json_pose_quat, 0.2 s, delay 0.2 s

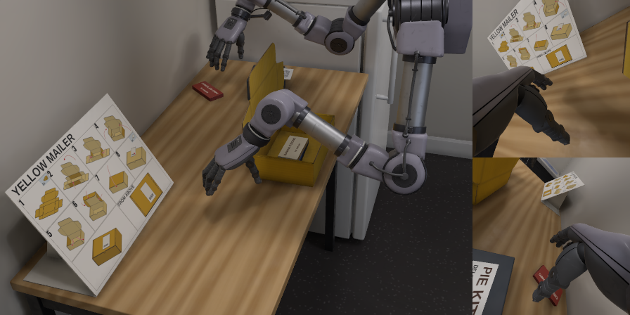R 567 -241 984, 13 3 -99, 41 91 9, 96, tips 15 -12 123, 26 105 124, 5 106 125, -16 107 122, -39 99 105. L 438 371 963, 0 0 -100, -97 -25 0, 96, tips 15 12 123, 26 -106 124, 5 -106 126, -16 -107 122, -39 -101 104. Base. Camera 161 1460 1809, 19 -80 -57, -98 -19 -7
{"right": {"position": [0.567, -0.241, 0.984], "rotation": [0.061, 0.211, 0.975, 0.031], "gripper": 0.096, "thumb": [0.015, -0.012, 0.123], "index": [0.026, 0.105, 0.124], "middle": [0.005, 0.106, 0.125], "ring": [-0.016, 0.107, 0.122], "little": [-0.039, 0.099, 0.105]}, "left": {"position": [0.438, 0.371, 0.963], "rotation": [0.001, 0.792, -0.610, 0.000], "gripper": 0.096, "thumb": [0.015, 0.012, 0.123], "index": [0.026, -0.106, 0.124], "middle": [0.005, -0.106, 0.126], "ring": [-0.016, -0.107, 0.122], "little": [-0.039, -0.101, 0.104]}, "base": [0.000, 0.000, 0.000]}

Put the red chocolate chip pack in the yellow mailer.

{"right": {"position": [0.643, -0.262, 0.935], "rotation": [0.012, 0.352, 0.936, 0.004], "thumb": [0.015, -0.012, 0.124], "middle": [0.005, 0.107, 0.125], "ring": [-0.017, 0.107, 0.122], "little": [-0.040, 0.102, 0.103]}, "left": {"position": [0.438, 0.371, 0.964], "rotation": [0.002, 0.792, -0.610, 0.000], "thumb": [0.015, 0.013, 0.124], "index": [0.026, -0.106, 0.125], "middle": [0.005, -0.105, 0.125], "ring": [-0.017, -0.107, 0.122], "little": [-0.040, -0.103, 0.104]}}
